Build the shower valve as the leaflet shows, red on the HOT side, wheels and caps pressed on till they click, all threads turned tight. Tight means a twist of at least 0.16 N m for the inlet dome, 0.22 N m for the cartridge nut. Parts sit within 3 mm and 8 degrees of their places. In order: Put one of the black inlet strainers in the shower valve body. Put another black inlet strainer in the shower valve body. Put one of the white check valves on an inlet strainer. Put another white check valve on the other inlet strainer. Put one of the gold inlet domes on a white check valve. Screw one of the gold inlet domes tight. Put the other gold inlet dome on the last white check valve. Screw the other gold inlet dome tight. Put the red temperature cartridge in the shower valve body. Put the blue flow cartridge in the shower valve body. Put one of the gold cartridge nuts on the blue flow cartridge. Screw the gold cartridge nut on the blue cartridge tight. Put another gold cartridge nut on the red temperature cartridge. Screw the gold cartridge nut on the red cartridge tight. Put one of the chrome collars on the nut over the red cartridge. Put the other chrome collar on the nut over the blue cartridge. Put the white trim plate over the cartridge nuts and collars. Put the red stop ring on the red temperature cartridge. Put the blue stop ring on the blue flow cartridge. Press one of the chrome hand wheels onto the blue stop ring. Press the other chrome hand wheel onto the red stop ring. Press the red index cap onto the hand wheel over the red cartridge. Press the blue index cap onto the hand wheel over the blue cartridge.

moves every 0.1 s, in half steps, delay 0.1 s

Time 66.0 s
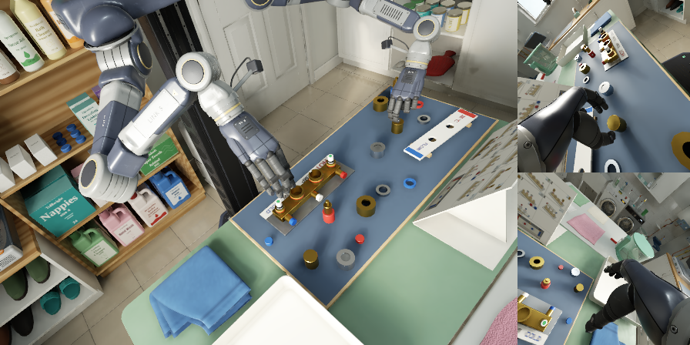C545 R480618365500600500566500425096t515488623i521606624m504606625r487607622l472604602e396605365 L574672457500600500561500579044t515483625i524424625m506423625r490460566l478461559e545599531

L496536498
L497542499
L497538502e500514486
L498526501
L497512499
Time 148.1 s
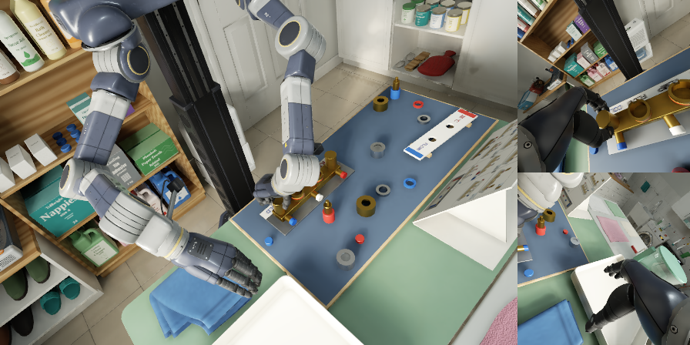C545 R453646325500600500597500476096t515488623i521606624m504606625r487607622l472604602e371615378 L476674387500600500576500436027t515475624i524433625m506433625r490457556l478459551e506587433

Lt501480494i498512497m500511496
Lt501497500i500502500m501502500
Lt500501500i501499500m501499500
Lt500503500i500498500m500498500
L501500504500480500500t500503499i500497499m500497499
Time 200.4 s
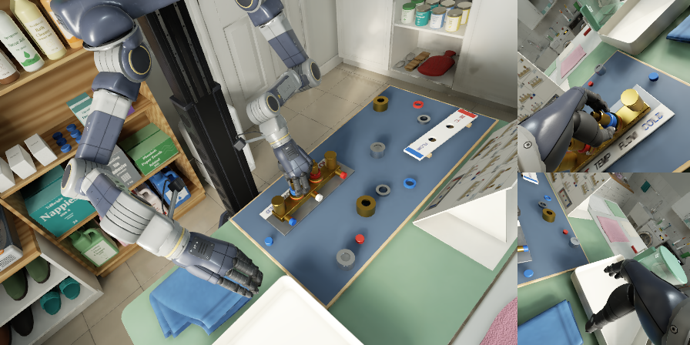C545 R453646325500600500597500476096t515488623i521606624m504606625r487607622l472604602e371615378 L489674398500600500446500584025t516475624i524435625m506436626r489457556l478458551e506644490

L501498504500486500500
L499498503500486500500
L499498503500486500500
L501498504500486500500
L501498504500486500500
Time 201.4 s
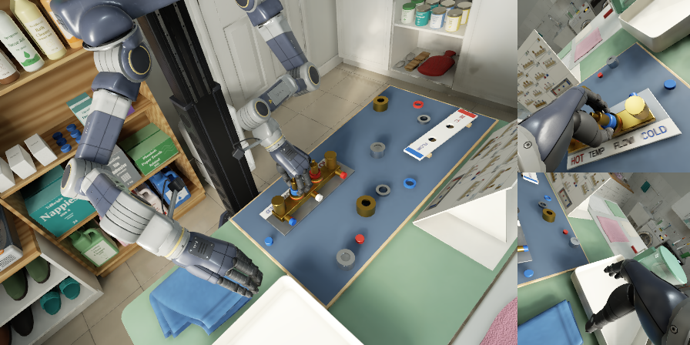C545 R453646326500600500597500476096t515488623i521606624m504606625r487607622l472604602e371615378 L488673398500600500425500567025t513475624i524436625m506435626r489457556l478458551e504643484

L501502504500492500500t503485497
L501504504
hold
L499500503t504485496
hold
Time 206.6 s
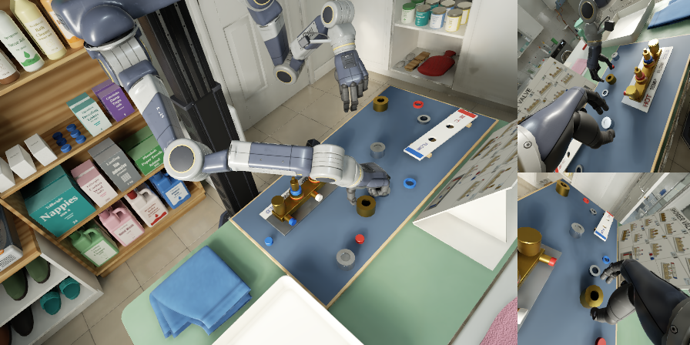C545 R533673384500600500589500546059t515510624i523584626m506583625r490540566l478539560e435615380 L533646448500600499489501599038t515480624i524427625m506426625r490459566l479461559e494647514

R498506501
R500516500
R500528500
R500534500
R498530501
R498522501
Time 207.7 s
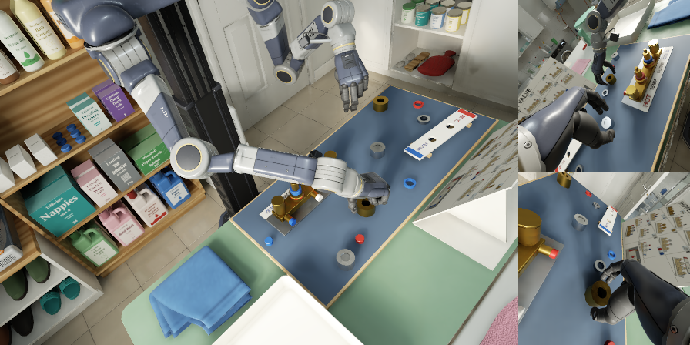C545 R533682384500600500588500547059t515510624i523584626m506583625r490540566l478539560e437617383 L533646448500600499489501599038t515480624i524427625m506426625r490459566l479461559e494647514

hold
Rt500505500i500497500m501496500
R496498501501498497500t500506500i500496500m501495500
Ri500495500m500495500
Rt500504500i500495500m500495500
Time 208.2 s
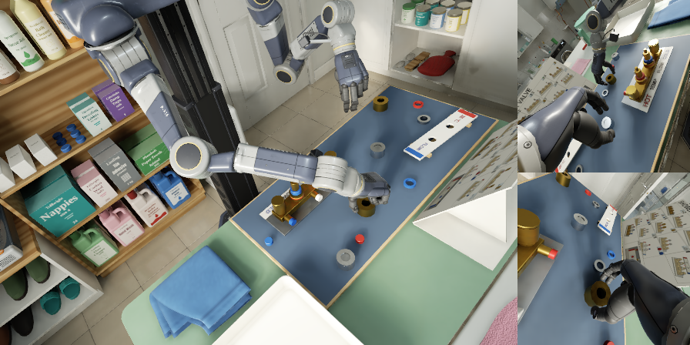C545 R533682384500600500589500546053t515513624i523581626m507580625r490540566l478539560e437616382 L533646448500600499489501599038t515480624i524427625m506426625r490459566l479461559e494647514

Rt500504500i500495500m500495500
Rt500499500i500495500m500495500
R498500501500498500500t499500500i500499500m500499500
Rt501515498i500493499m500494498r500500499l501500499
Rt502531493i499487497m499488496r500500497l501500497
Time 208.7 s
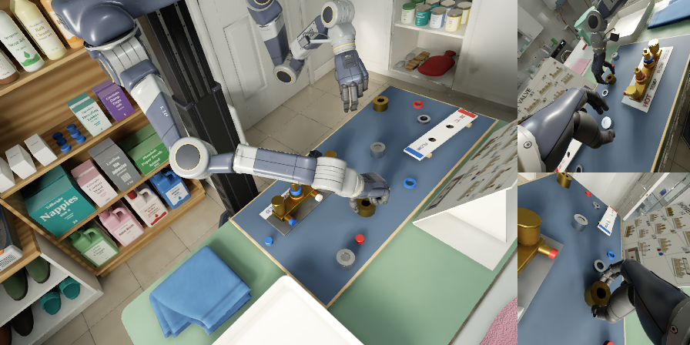C545 R534682384501600500588499547047t515514624i524576626m506575626r490540566l478539560e437617382 L533646448500600499489501599038t515480624i524427625m506426625r490459566l479461559e494647514

Rt504539488i498482496m499483494
R498498501500498500500m499483494r500500497l501500497
R498494501t504538488i498479495m500481494r500500497l501500497
R497482502500494500500
R492468503500484500500r500500497l500500498
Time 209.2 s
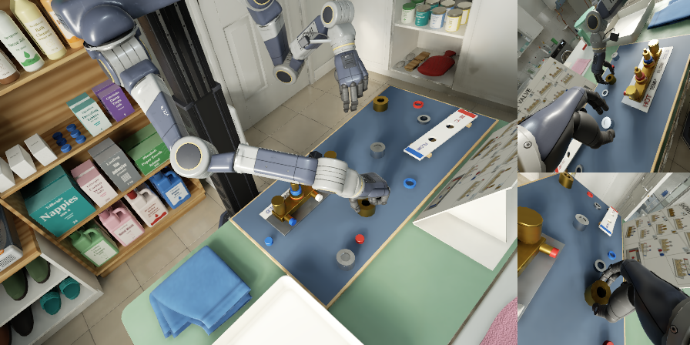C545 R533682384500600500588500548042t515518624i524575626m506574625r490540562l479539556e437616383 L533646448500600499489501599038t515480624i524427625m506426625r490459566l479461559e494647514

R477452508500460500500t504539487r500500497l500500498
R458440513500436500500
R443440519500422500500r499501498l500501498
R433444523500418500500
R429448523501416502500e512468489
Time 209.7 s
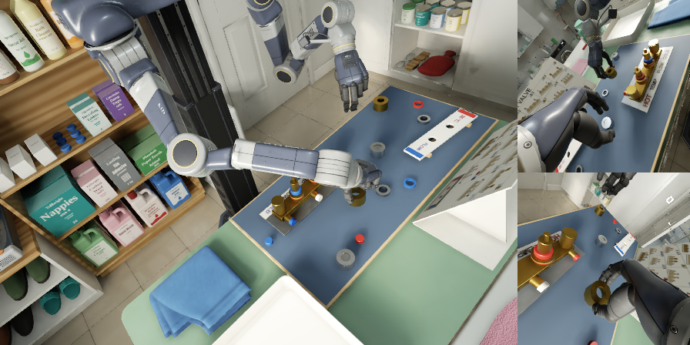C545 R526670386501600500559500581042t515518624i524575625m506574625r490540558l479540553e438611380 L533646448500600499489501599038t515480624i524427625m506426625r490459566l479461559e494647514

R427450524501416502500t505539487r500501499l500501499e512468489
R426450525501416502500e511472491
R425452524501416502500e506476491
R425454524499416503500r500501499l500501499e504478492
R425456524499418503500e501472487
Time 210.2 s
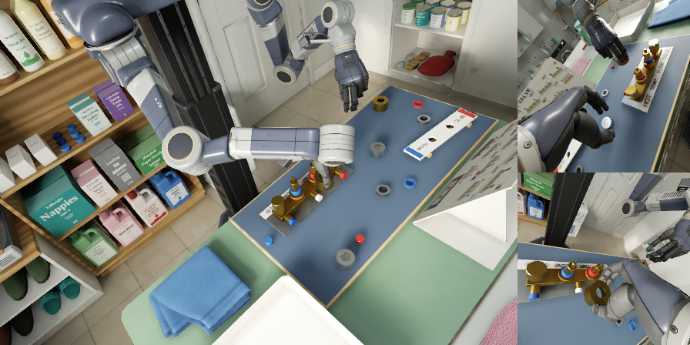C545 R507657393501600500484500599042t515518624i524575626m506574625r490541557l478541551e439605376 L533646448500600499489501599038t515480624i524427625m506426625r490459566l479461559e494647514

R427466524501422502500e498458479
R432480521501430502500e496450476
R452500515499446503500e503456486
R472516509499464503500e511472498
R488514503501480502500e511486502
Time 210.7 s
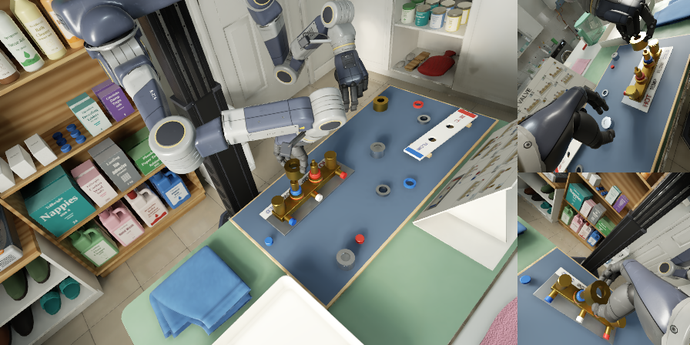C545 R490650398501600500426501567042t515518624i524575626m506574625r490542556l478542551e438595371 L533646448500600499489501599038t515480624i524427625m506426625r490459566l479461559e495647514

hold
hold
hold
R497508502
R496520505e504498502
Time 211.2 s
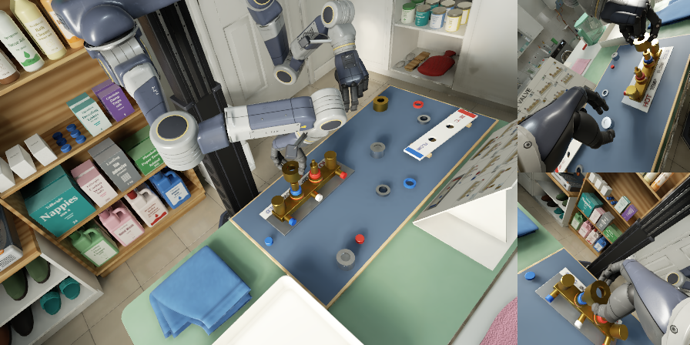C545 R488652398500600501420500561042t515518624i524575626m506574625r490542556l478542551e439593371 L533646448500600499489501599038t515480624i524427625m506426625r490459566l479461559e494647514

R496532505e507496503
R497540502e505502504
R497544502
R498540501
R498528501
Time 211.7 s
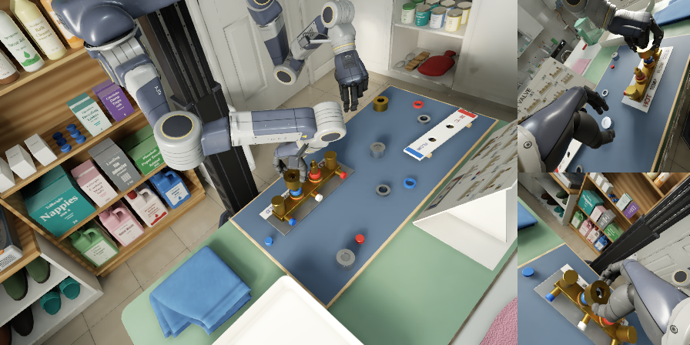C545 R488662399500600500421499561042t515518624i524575626m506574625r490542556l478542551e440595372 L533646448500600499489501599038t515480624i524427625m506426625r490459566l479461559e494647514

R496518501
hold
R498500501
R498498501
hold
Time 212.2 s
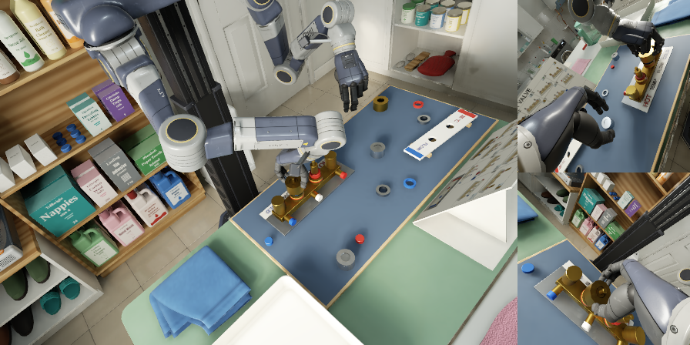C545 R488667399500600500421500561042t515518624i524575626m506574625r490542556l478542551e440597373 L533646448500600499489501599038t515480624i524427625m506426625r490459566l479461559e494647514

hold
R498504501
R498510501
R497516499
R497520499
R497518499
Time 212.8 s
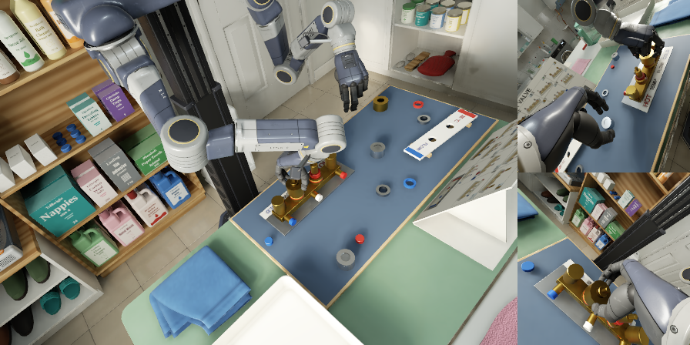C545 R488670399500600501421499561042t515518624i524575626m506574625r490542556l478542551e441598374 L533646448500600499489501599038t515480624i524427625m506426625r490459566l479461559e494647514

R497512499497508499500
R497506499497546499500e471510486
R497500499499586498500
R496500498502604499500e411528468
R494500499502608499500
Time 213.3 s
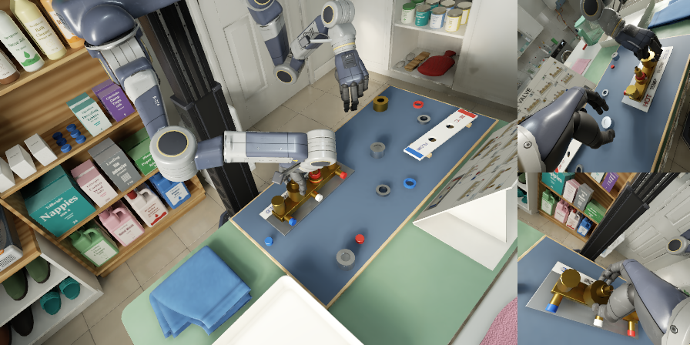C545 R488672399500600499453501588042t515518624i524575625m506574625r490542556l478542551e434602371 L533646448500600499489501599038t515480624i524427625m506426625r490459566l479461559e494647514

R496500501500608500500e390530479
R496500501500608500500
R496500501500608500500e391526498
R496500501499608498500
R494500502499600498500
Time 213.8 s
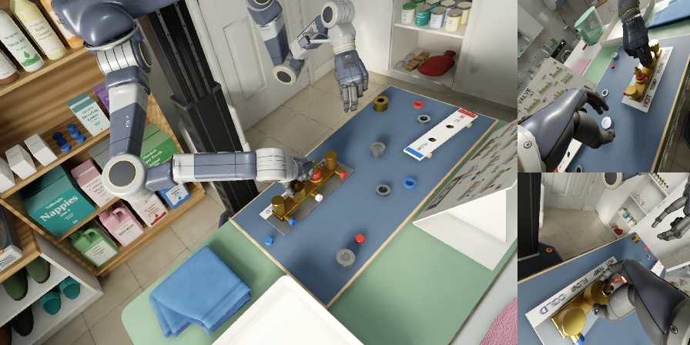C545 R488672398499600500551501586042t514518624i524575625m506574625r490542556l478542551e405610367 L533646448500600499489501599038t515480624i524427625m506426625r490459566l479461559e494647514

R495500503500594500500e430532525
R495502503500590500500
R496500505500588500500t507539487i497479495r500501500e458554545
R496500505500586500500
R496500505500590500500
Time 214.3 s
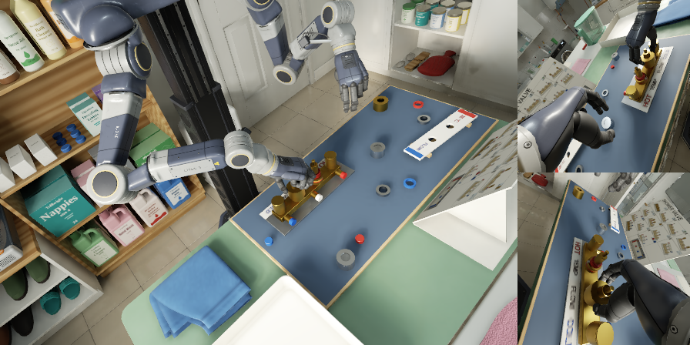C545 R488672398500600500599500517042t514518624i524575626m506574625r490543556l478542551e387619375 L533646448500600500489500599038t515480624i524427625m506426625r490459566l479461559e494647514

R499500506498596501500
R499500506498604501500
R501498504499606498500
R501498504500598500500e567550585
R501500504498590501500
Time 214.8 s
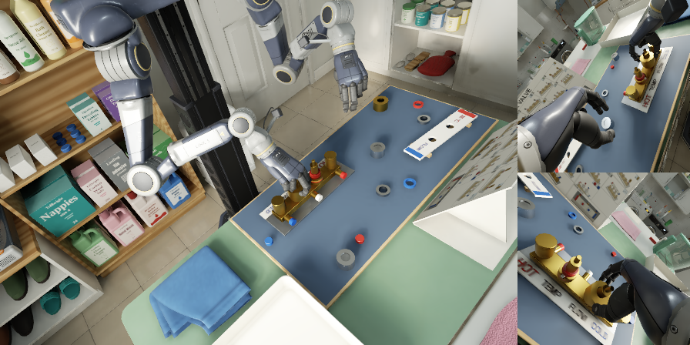C545 R488672398501600501572500431042t515517624i524575626m506574625r490543556l478542551e392641401 L533646448500600500489500599038t515480624i524427625m506426625r490459566l479461559e495647514

R499500506498572501500
R501498504498538501500
hold
hold
R501498504499500498500
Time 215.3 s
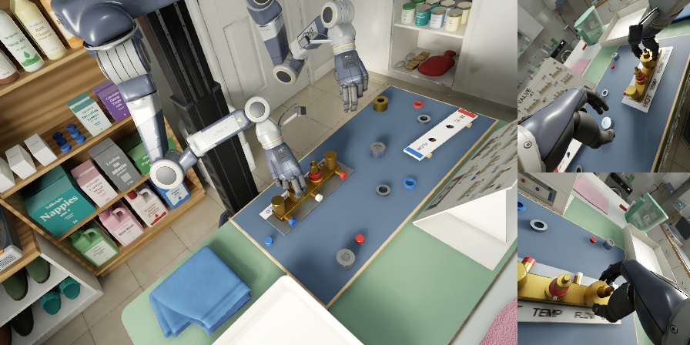C545 R488672398500600500538500408042t514518624i524575626m506574625r490543556l478542551e404645407 L533646448500600500489500599038t515480624i524427625m506426625r490459566l479461559e494647514

L498500501
hold
R501500504t504525494i498487497m500489497
R501500504500498500500t501504500i500498500m500498500
Rt500499500i500501500m500501500
Rt500498500i500502500m500502500
R499498503t500497500i500503500m500503500
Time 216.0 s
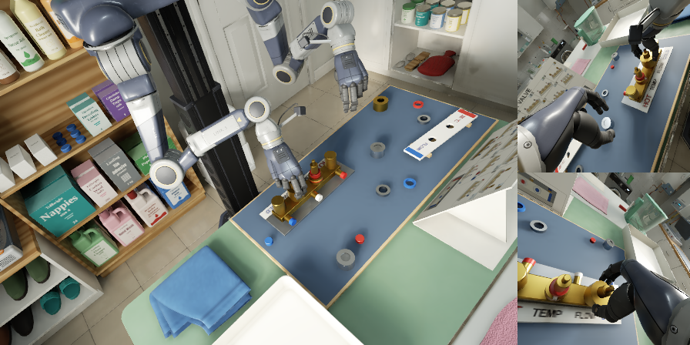C545 R488672398500600500538500407045t514516625i524576626m506575626r490543556l478542551e404645408 L533646448500600499489501599038t515480624i524427625m506426625r490459566l479461559e494647514

R499490503500498500500t501494500i500506500m500505500r500499501l500499501
R498484501500482500500t501496500m500506500r500500503e494496487
R498484501500448500500t501499500i500501500m500503500r500499504l501498505e462496489
R497488499500418500500t500502500m500500499r500497505l501499504e436490483
R496494501500402500500r500498506l501499506e430474453
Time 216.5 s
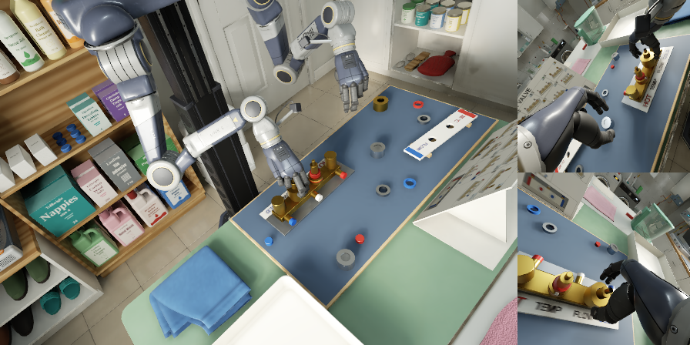C545 R489670399500600500554500416056t515511625i524582626m506582626r490542559l478541552e401644406 L533646448500600499489501599038t515480624i524427625m506426625r490459566l479461559e494647514

R496498501500396500500
R497500499500396500500r500501503l500499504
R498500501503398501500r500500502l500500502
R498500501503400501500l500500501
R500498500502402499500
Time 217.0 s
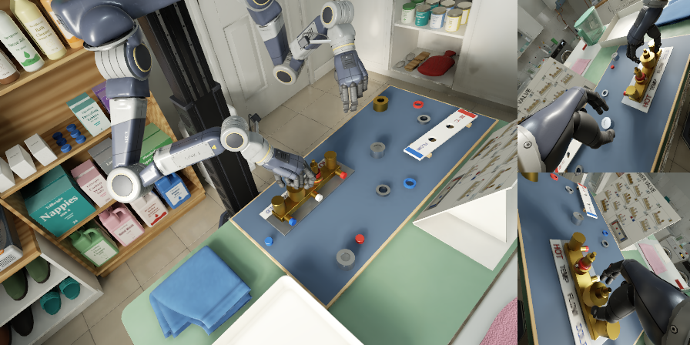C545 R488670399499600500600501496053t515513625i524581626m506581625r490541565l479539559e387631386 L533646448500600499489501599038t515480624i524427625m506426625r490459566l479461559e495647514

R500496500502402499500
R500494500502402499500
R501496502502400499500
R502496503502396499500
R501498502502394499500
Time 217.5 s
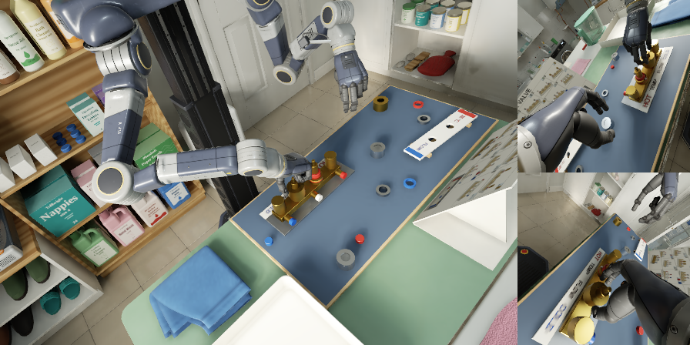C545 R488670398499600499563501578053t515513625i524581626m506581625r490540566l479539560e398614370 L533646448500600499489501599038t515480624i524427625m506426625r490459566l479461559e495647514

R501498502500392500500e610464496
R501498502500392500500
R499498503500392500500e611460515
R498500504500394500500
R498498501500394500500
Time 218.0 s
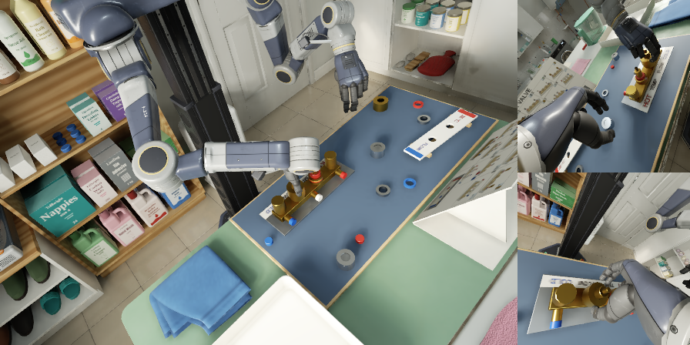C545 R488669399500600500467500594053t515513625i524581626m506581625r490540566l479539560e426605370 L533646448500600500489500599038t515480624i524427625m506426625r490459566l479461559e494647514

R498506501500418500500e568476527
R498518501497460499500
R497520499
hold
R497502499500500500500
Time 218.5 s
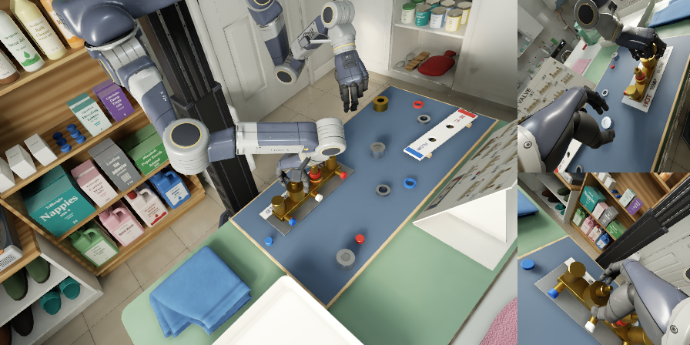C545 R488672399500600500420500561053t515513625i524581626m506581625r490540566l479539560e440601375 L533646448500600499489501599038t515480624i524427625m506426625r490459566l479461559e495647514

hold
hold
Rt500505500i500495500m501496501
R497500499500502500500
Ri500495500m500495501
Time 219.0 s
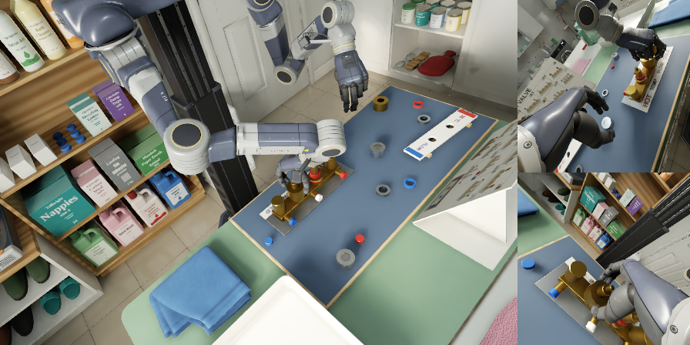C545 R488672399500600500420500561051t515514625i524579626m506580625r490540566l479539560e440602375 L533646448500600499489501599038t515480624i524427625m506426625r490459566l479461559e495647514

Rt500499500i500499500m500494500
Rt501501499i500498499m500498499
R498498501500504500500t501515497i499491498m500493497r500500499l500500499
R498498501500512500500t503530493i499485497m499487496r500500497l500500497
R498498501500526500500t504539488i498480496m499482494l501500497
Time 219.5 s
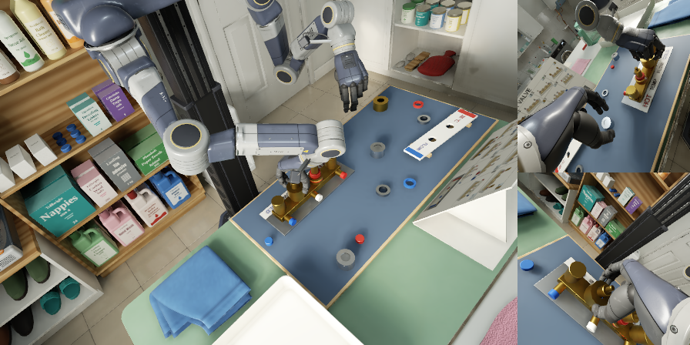C545 R488673399500600500422500563044t514517624i524576625m506575625r490540565l479539559e440602375 L533646448500600499489501599038t515480624i524427625m506426625r490459566l479461559e495647514

R498498501499558498500r500500497
R496500501499588498500t505538488i498479495m500481494r500500497l501501498e427524474
R496500501502602499500l500500498
R496500501502604499500t505538487m500482494r500500497l500500498e400534480
R496500501500604500500r500500497l500500498
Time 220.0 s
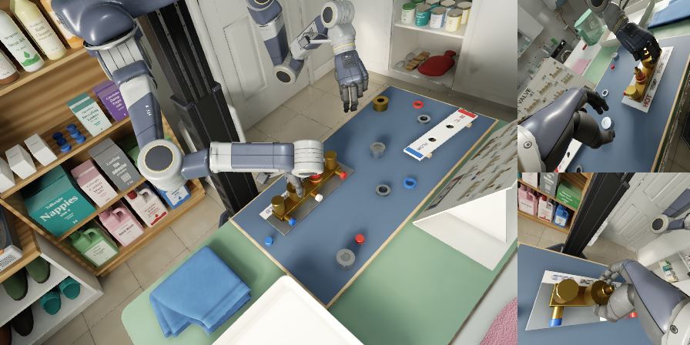C545 R488673399500600500481500598042t513518624i525575625m506574625r491540561l479540555e425607370 L533646448500600499489501599038t515480624i524427625m506426625r490459566l479461559e494647514

R496500501500604500500e393534499
R497500502500604500500r499501498l500501498
R497500502499604498500
R497500502499598498500e420524520
R495500503500592500500t507538487r500501499l500501499
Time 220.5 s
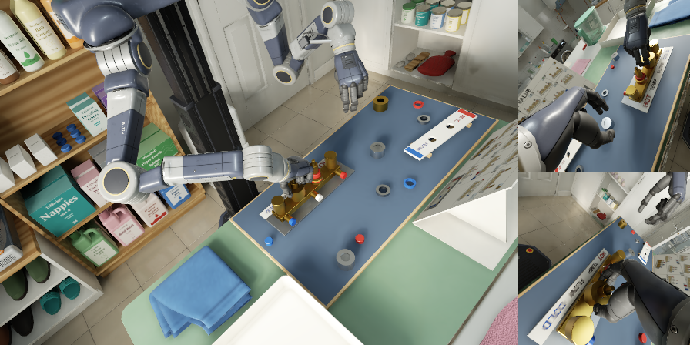C545 R488673398500600500571500570041t513518624i525575625m507574625r490541558l479541552e398616371 L533646448500600499489501599038t515480624i524427625m506426625r490459566l479461559e494647514

R495500503500590500500
R496500505500590500500
R497500507498592501500t508538487r500501499
R499500506498596501500e503588599
R499500506497598499500
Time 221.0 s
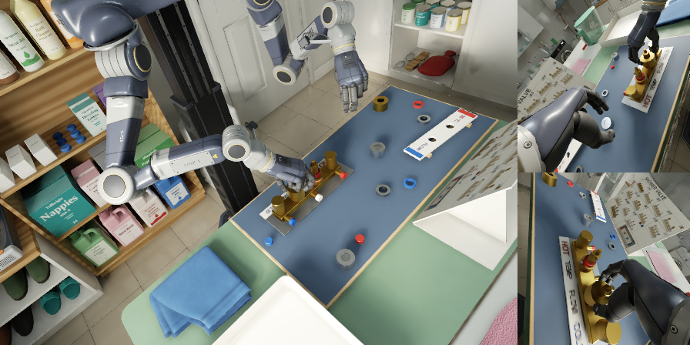C545 R488673398499600501600501491041t514518624i525575625m507574625r490542557l478541551e386628383 L533646447500600500489500599038t515480624i524427625m506426625r490459566l479461559e494647514

R499498506497602499500
R501498504498600501500e563556595
R501500504498592501500e571528549
R501500504498584501500e574506511
R501498504498556501500
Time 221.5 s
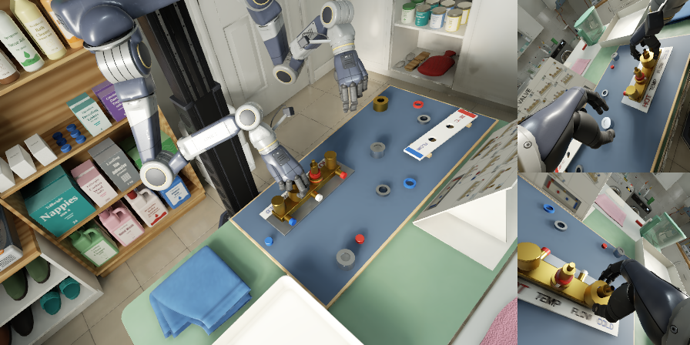C545 R488673398500600501554501416042t514518624i525575625m507574625r490542556l478541551e397645408 L533646448500600499489501599038t515480624i524427625m506426625r490459566l479461559e495647514

R501498504497522499500
hold
hold
Rt504524495i498487498m500489497
Rt500504500i500498500m500498500
Rt500499500i500501500m500501500
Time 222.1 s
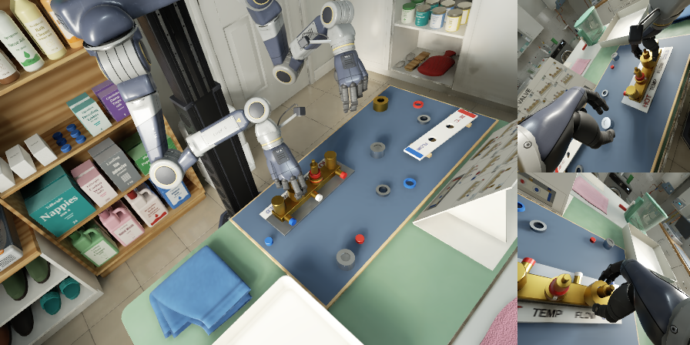C545 R488673398501600500538500407042t514517624i525575626m507574625r490542556l478541551e404645408 L533646448500600499489501599038t515480624i524427625m506426625r490459566l479461559e494647514

R501498504499496503500t500498500i500502500m500502500
R501492504t500498500i500504500m500503500
R499486503500492500500t501494500i500506500m500505500r500499501l500499501
R497486502500460500500t501496500m500506500r500497503l500499504e468502499
R497488502500424500500t501499500i499501500m500503500r500499506l500499503e440498492
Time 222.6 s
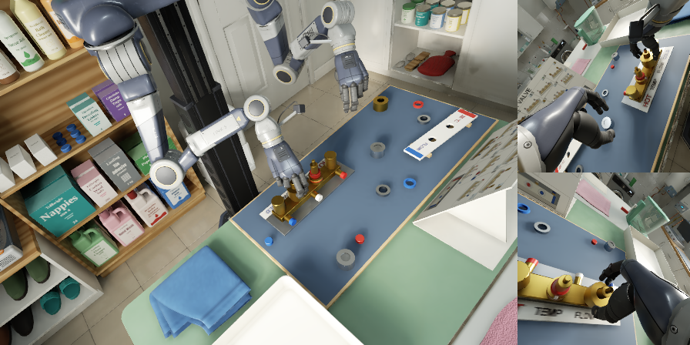C545 R489671399500600500544500410053t514512625i525581626m506580626r490541557l478541552e404645407 L533646448500600499489501599038t515480624i524427625m506426625r490459566l479461559e494647514

R497490499500406500500m500500499r500499505l501498504e429482466
R497496499500398500500t500502500l501498503e435458431
R497500499500394500500r500500502l501499503
R496502501500394500500t500501500r500500502
R497500502502398499500r500500502l500500502
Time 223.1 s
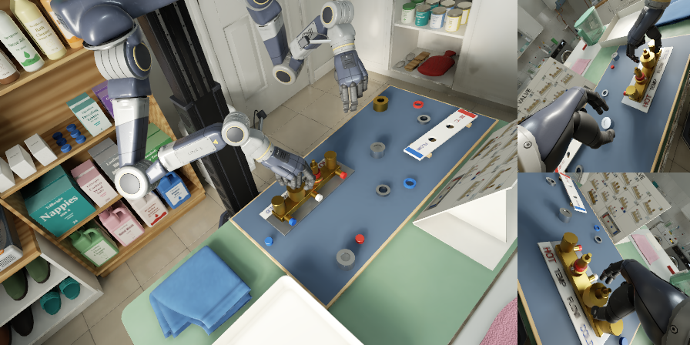C545 R488670399499600499598501481053t515513625i524581626m506581625r490540563l479539557e388637394 L533646448500600499489501599038t515480624i524427625m506426625r490459566l479461559e494647514

R498498501502402499500r500500502
R499498498502402499500e534430429
R502496499502402499500
R503496501502402499500r500500501
R501496502502398499500
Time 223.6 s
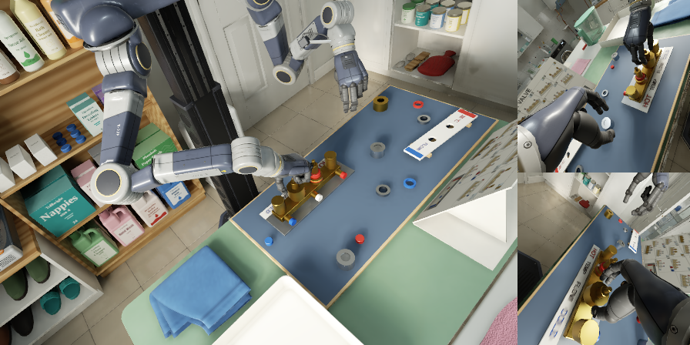C545 R488670399500600499574501567053t515513625i524581626m506581625r490540565l479538559e392617372 L533646448500600499489501599038t515480624i524427625m506426625r490459566l479461559e494647514

R501498502500394500500
R501498502500392500500e611464491
R499498503500392500500
R499498503500392500500e611462512
R499498503500392500500
